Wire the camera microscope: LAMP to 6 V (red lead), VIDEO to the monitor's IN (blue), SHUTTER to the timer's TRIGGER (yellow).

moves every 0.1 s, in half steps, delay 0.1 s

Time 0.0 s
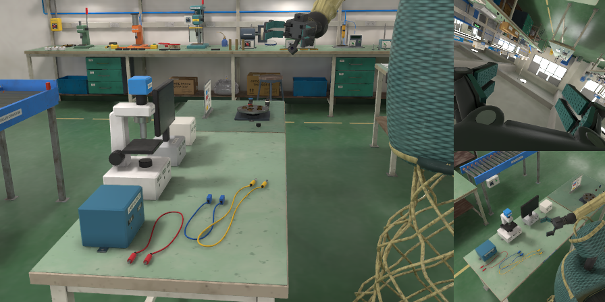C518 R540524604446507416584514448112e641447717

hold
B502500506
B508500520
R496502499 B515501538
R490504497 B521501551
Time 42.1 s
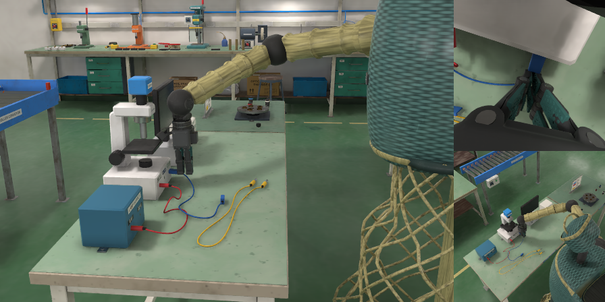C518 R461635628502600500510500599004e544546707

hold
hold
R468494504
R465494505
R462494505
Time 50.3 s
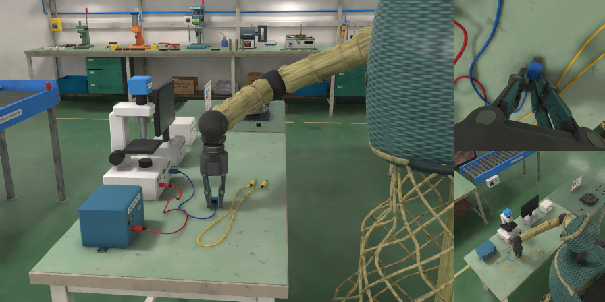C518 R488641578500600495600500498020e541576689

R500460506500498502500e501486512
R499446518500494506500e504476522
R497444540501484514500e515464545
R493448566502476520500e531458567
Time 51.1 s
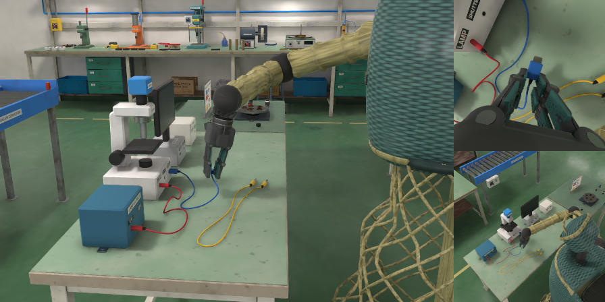C518 R485626606472596497590527533020e556561714

R488498627523454516500e575452576
R488500629525456508500e569452565
R490500630526458502500e564452557
R490500630526456498500e562452551
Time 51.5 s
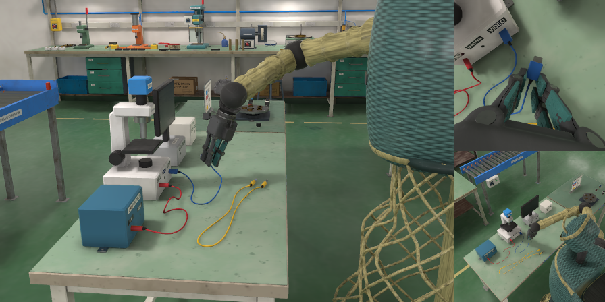C518 R483626634465593503571525566020e572550729

R490498630524456496500e561454545
R490500628523456490500e551456536
R492502628519456481500e544458529
R490500626514456473500e531462520
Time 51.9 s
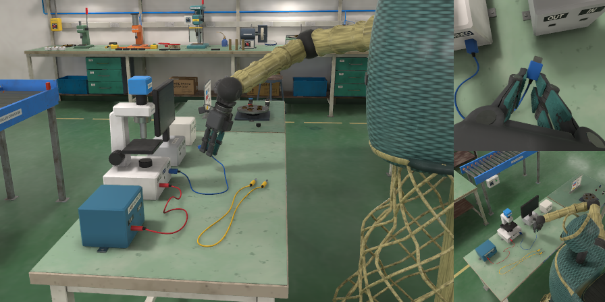C518 R481626663470595507546508589020e584541737

R487504621509456467500e515470511
R484508611505458466500e500482502
R477514589500466472500
R473520564498476478500
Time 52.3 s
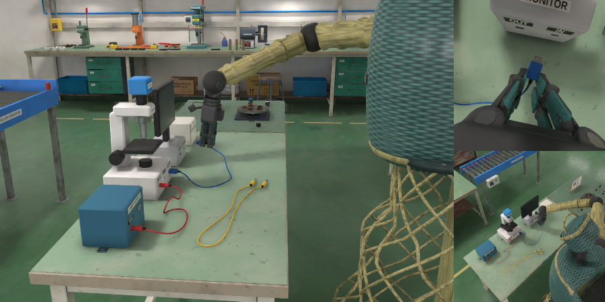C518 R477628687491600504518498598020e584536738

R473520536499486488500
R477518516500492496500
R484514505
R490508501502500500500
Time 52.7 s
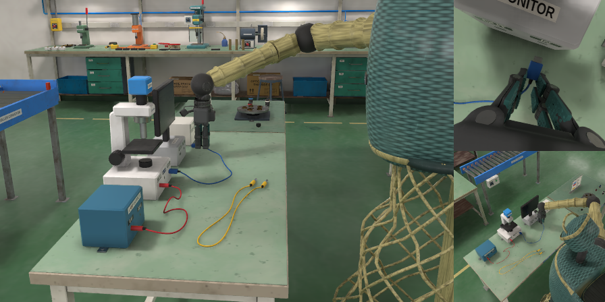C518 R472632692497600503510498599020e579537735

hold
hold
hold
hold
hold
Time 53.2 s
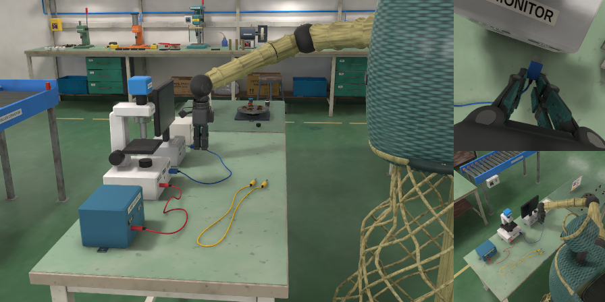C518 R472633693497600503511497599020e579537735

hold
R500498496
hold
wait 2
R494502502
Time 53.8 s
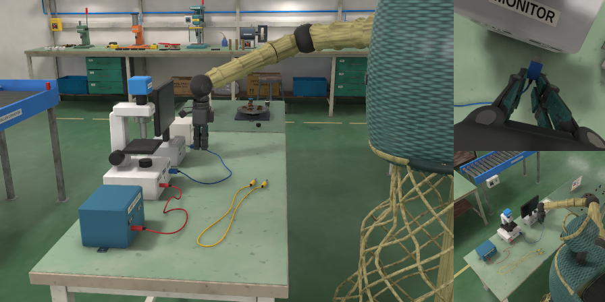C518 R472633692497600503511497599020e579537735

R488504503
R484506503e490512493
R486506503
R488506501
